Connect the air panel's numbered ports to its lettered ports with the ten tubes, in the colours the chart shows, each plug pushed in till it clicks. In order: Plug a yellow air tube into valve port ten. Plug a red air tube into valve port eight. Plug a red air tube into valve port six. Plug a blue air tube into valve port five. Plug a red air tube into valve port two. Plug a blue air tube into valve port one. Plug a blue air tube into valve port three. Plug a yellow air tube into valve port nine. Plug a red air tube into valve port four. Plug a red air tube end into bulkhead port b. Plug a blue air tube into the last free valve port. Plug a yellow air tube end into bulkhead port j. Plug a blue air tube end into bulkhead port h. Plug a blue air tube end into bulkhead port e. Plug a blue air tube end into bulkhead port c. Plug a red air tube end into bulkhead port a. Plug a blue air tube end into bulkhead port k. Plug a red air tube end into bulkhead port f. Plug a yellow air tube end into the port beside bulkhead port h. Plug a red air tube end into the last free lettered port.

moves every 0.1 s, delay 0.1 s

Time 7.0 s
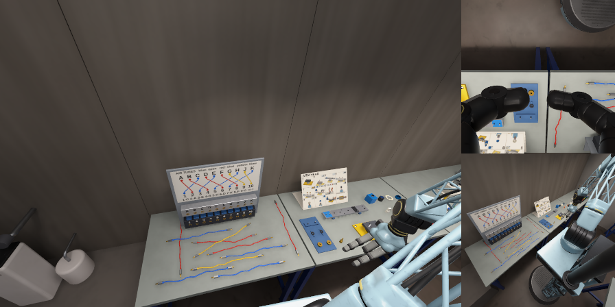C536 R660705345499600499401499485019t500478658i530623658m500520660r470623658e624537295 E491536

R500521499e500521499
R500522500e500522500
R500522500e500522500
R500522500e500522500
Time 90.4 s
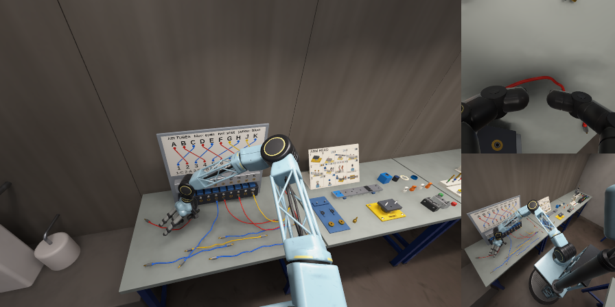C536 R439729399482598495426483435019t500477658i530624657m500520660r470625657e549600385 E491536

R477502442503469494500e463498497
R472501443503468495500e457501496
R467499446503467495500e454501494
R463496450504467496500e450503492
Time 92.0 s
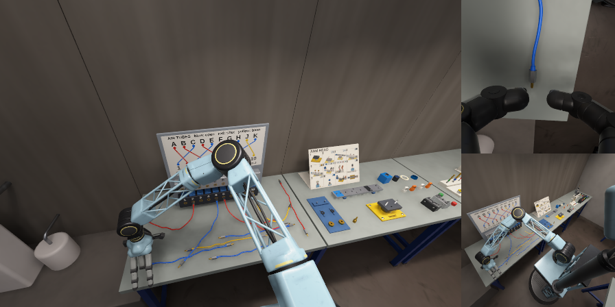C536 R407727353500600501521501402019t500478658i530624657m500520660r470625657e504600377 E491536

R506537506500503500500e499524506
R506541505499503500500
R505540505500502501500
R504534503500501501500
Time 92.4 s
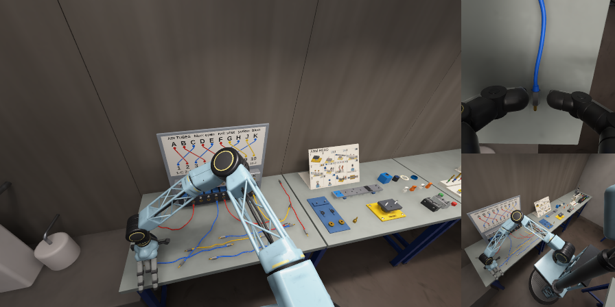C536 R409743355500600500517500401019t500478658i530624657m500520660r470625657e503609378 E491536

R503527501500501500500e497519502
R501518502
R501511501
hold
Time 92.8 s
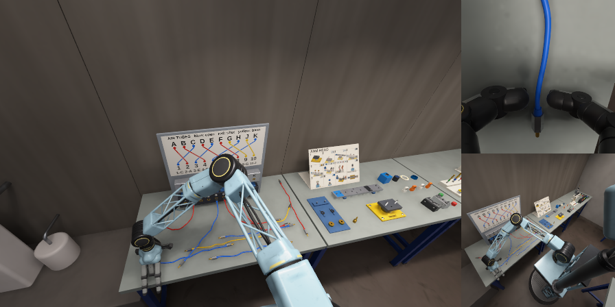C536 R410753356500600500515500401019t500478658i530624657m500520660r470625657e502617379 E491536

R501502499
Rt500501500
hold
Rm500499500
Rt500505500m500496500
hold
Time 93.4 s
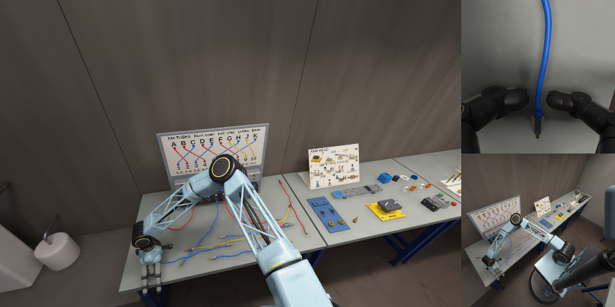C536 R410754356500600500516500401018t500478657i530624657m500519659r470625657e501617379 E491536

Rm500496501
Rt500503501m500496501
Rt500503501m500496501
Rm500496501
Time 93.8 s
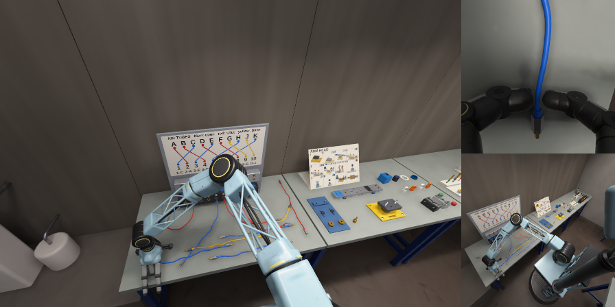C536 R410754356500600500516500401008t500483657i530624657m500514660r470625657e501617379 E491536

Rt500504500m500496500
Rt500504500m500495500
Rt500504500
Rt500504500m500495500
Rt500502499i500500501m500496498
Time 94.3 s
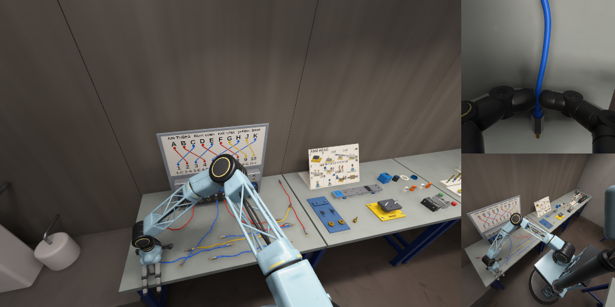C536 R410753356500600500516500401002t500486658i530624657m500511660r470625657e501617379 E491536

Rt500509494i500497503m500485491r500497503
Rt500515490i500493506m500476484r500493506
Rt500517489i500493506m500474481r500491508
Ri500492506m500476483r500492506
